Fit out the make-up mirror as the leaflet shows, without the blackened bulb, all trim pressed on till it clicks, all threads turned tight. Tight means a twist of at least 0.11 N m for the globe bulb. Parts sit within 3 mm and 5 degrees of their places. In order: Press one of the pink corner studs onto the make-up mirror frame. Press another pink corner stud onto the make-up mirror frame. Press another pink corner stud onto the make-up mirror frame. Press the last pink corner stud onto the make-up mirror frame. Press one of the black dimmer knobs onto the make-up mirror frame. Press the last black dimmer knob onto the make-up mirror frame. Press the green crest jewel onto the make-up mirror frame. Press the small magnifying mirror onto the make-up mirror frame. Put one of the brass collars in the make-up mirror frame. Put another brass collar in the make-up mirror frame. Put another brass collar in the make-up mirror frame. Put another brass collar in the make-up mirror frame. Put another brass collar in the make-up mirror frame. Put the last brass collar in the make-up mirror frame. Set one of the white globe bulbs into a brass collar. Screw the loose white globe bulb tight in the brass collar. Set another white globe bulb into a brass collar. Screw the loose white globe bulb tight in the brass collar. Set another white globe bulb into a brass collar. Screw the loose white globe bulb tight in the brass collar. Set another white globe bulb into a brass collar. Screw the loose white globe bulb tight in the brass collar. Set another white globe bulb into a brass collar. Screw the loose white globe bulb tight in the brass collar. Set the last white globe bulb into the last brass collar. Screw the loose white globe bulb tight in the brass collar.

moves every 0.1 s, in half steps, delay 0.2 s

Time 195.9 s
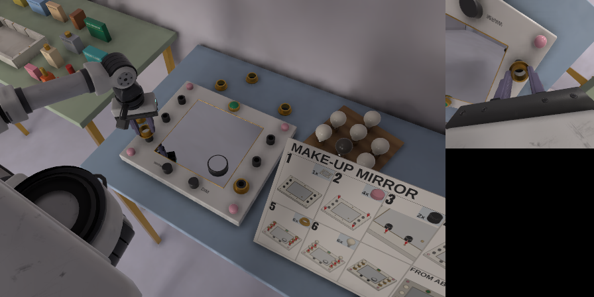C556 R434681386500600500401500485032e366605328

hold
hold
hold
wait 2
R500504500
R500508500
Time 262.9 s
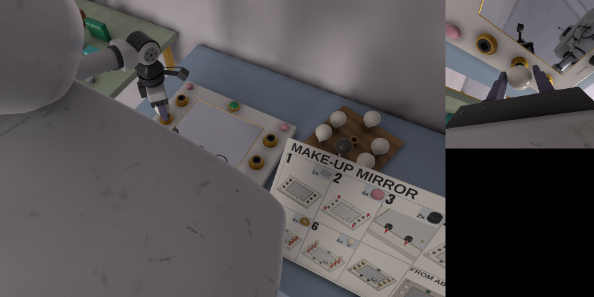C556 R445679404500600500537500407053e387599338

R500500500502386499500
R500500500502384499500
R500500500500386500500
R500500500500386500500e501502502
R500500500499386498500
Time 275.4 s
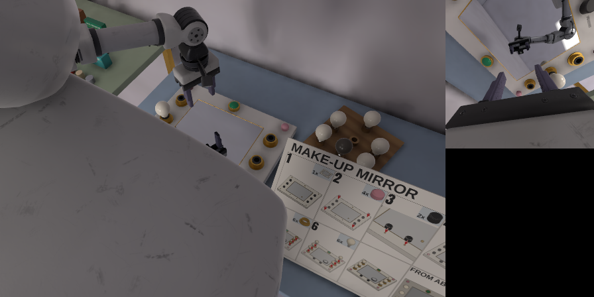C556 R481664401499600500422499437061e404589358

R608504492502468499500
R607504490502468499500
R607504490502466499500
R608506492499466498500
R608508492499468498500e592512542
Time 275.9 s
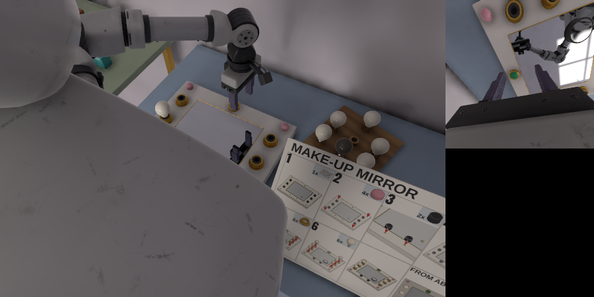C556 R509665399500600500445500416061e425589373

R608508492499468498500e593516536
R608508492502466499500
R608508492502466499500
R607510490502468499500
R607512490502468499500
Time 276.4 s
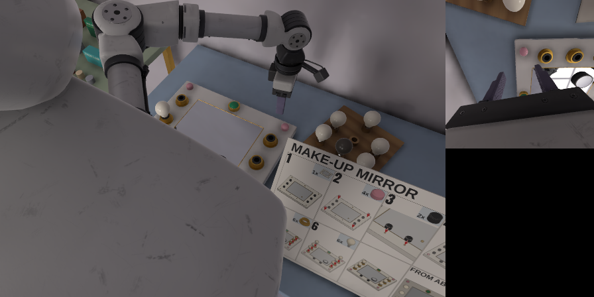C556 R535667397500600499470499405061e446591381

R605512491501468497500
R601512491499466498500
R592510492500468500500
R574510494502472499500
R554512497502476499500
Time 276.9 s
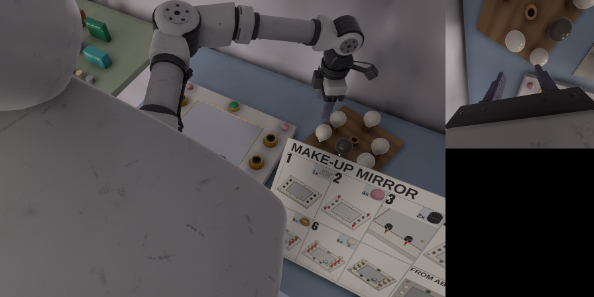C556 R565671394500600499503499400061e477595383

R532510499501484497500
R519504500499492498500
R509500499500496500500
hold
R500500500
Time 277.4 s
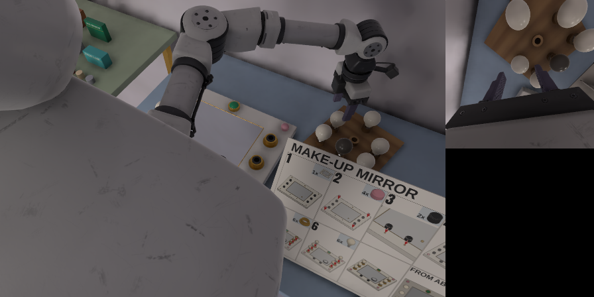C556 R573673394500600499516499401061e485597382

hold
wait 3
R497512499
R497524499
R497540499
R498548501
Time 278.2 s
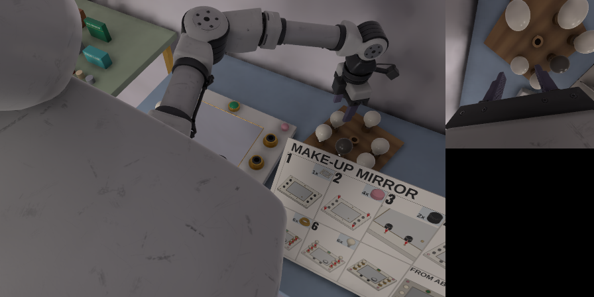C556 R573674394500600500516500401061e486597382

R498548501
R500538500
R500526500
R500516500
hold
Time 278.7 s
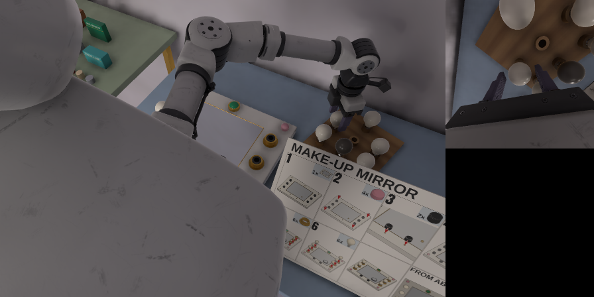C556 R573685394500600500516500401061e487603382

hold
hold
R500500500500500500479
hold
hold
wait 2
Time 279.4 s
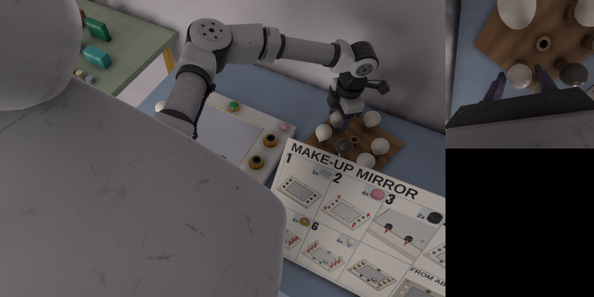C556 R573687394500600500516500401055e487604382

hold
R500494500500500500496
R500482500
R500462500500486500500
R500442500500458500500
R497424499500438500500
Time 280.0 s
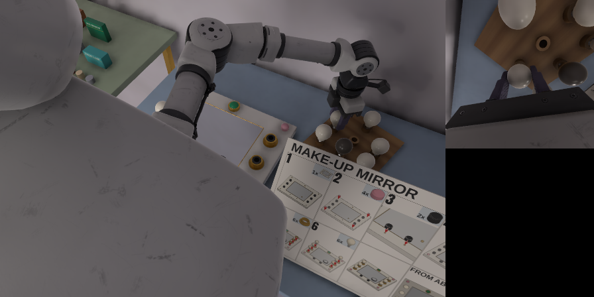C556 R573685394500600500516500401044e487603382

R493410500500432500500
R469416507500430500500
R438440518500430500500
R412468525499430498500
R399488528497432499500
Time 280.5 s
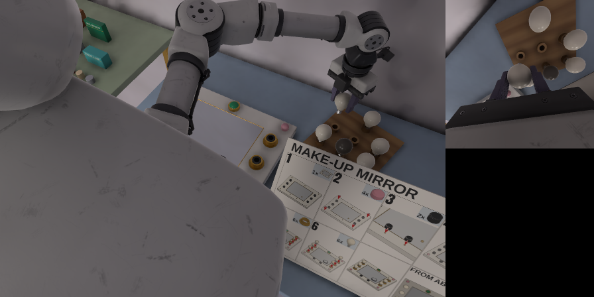C556 R571666394500600500563500422044e482591382

R397496527498432501500
R397500527498430501500
R398502529500430500500
R398504529500432500500
R397504527498432501500
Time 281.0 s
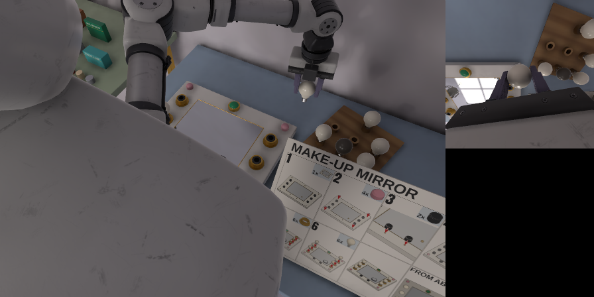C556 R545661401501600500597499475044e459583381

R397504527498430501500
R396504530500430500500e417510476
R398506529500432500500e419518475
R398510529500432500500e427504470
R397508527501432502500e437490466
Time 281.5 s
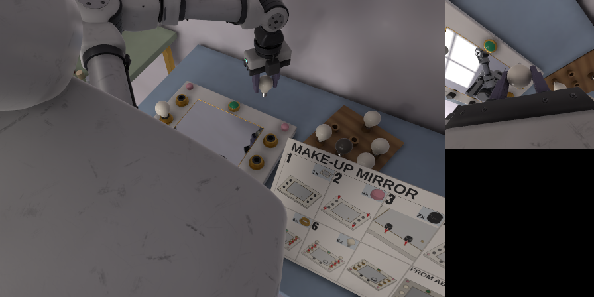C556 R515662409501600500590499543044e432581374

R397508527498432501500e440490464
R398510529500432500500e447492465
R398512529500430500500
R399512528500430500500
R401512526500432500500
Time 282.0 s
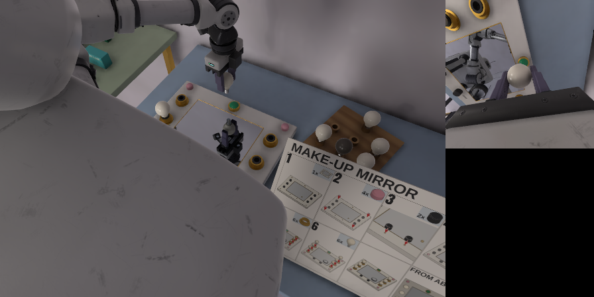C556 R490664415500600500553500585044e419579366

R407514525500432500500
R421512521500436500500
R440510517500444500500
R458506512501458502500
R474504507501474502500
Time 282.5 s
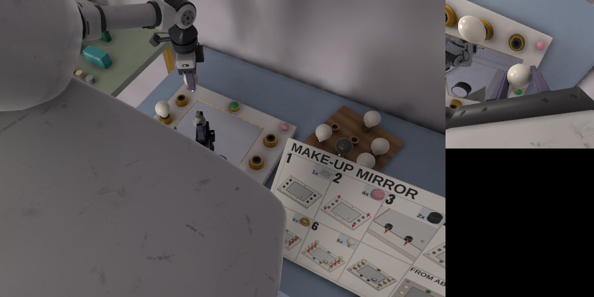C556 R464668422500600500487500599044e409578357

R486502504
R494500501500496500500
hold
hold
hold
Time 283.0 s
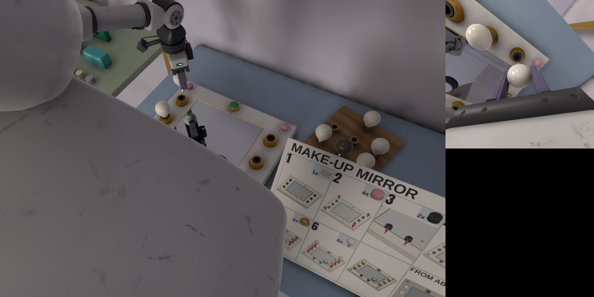C556 R459669423499600501471499596044e408578357

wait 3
R496504498
R492508495
R491514494
R490518492
R491518494
R493514497
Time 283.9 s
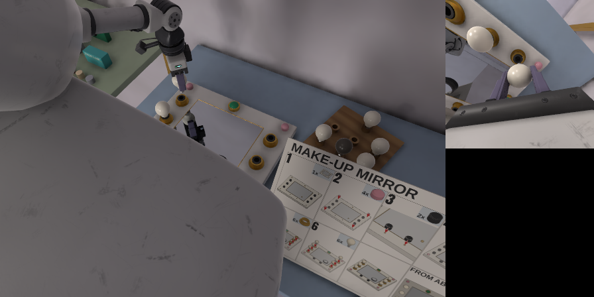C556 R458670423500600501471499596044e407578356

R497510499
R500508500
hold
R500502500
hold
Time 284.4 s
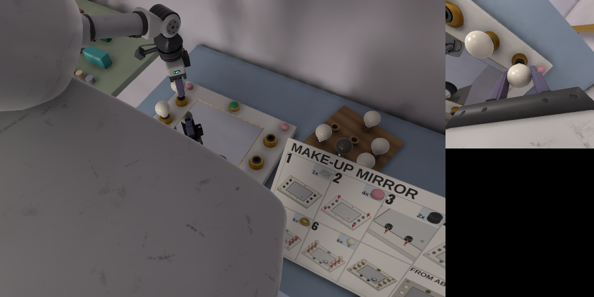C556 R456674422500600501471499596044e406580356

hold
R500502500
R500506500
R500508500
R500508500
R500508500
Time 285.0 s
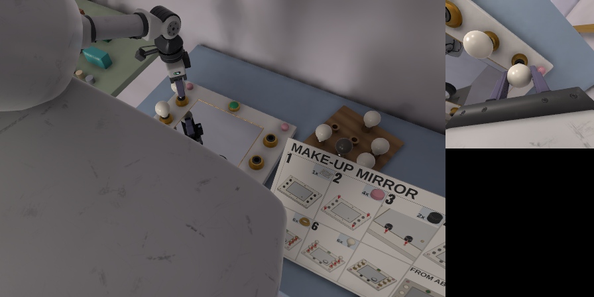C556 R456675422499600501471499596044e406580356

R500510500
R500510500
R500510500
R500506500
R500500500
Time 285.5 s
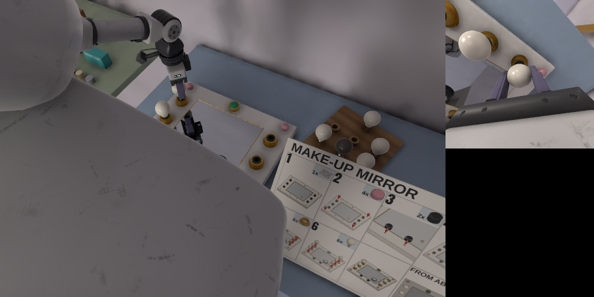C556 R456678422499600500471499596044e406582357

hold
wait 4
R500500500500520500500
R500500500500544500500
R500500500500574500500
R500500500500598500500
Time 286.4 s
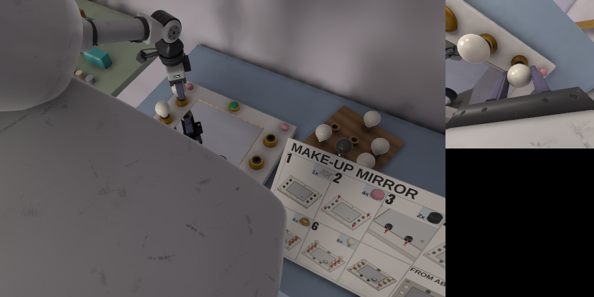C556 R456678422500600500485499599044e406582357

R500500500500612500500
R498500501498614501500
R498500501499614503500
R499500503501614502500
R499500503500614500500
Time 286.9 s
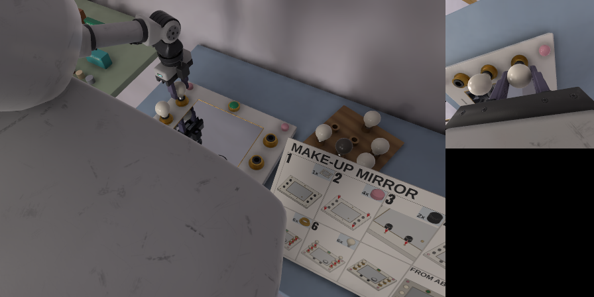C556 R456678421500600500574500568044e403587356

R500500504500614500500
R502502503501614502500
R502502503501614502500
R502502503501614502500
R502502503500614500500
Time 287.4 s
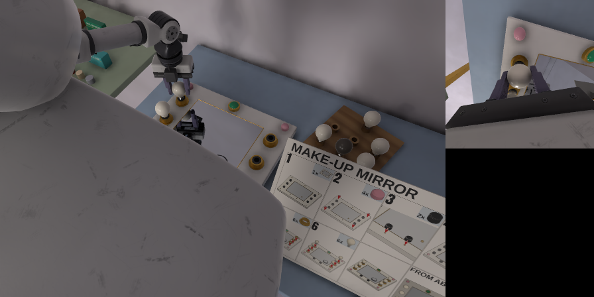C556 R456678421500600500596500471044e401591355

R504502502500614500500
R504502502500616500500
R506502501500616500500
R506502501500614500500
R506502501500614500500
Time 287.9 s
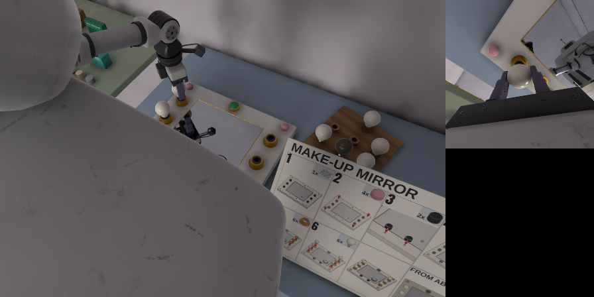C556 R455678421500600499533499405043e401594355

R506502501500614500500
R506502499500614500500
R506502499500614500500
R506502499500616500500
R505502497498616501500
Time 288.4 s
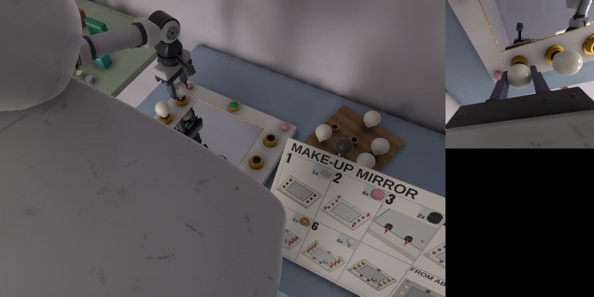C556 R456678422500600500428500431044e400597355

R505502497498614501500
R502502496498612501500
R502502496498604501500
R502502496498588501500
R502502496498554501500
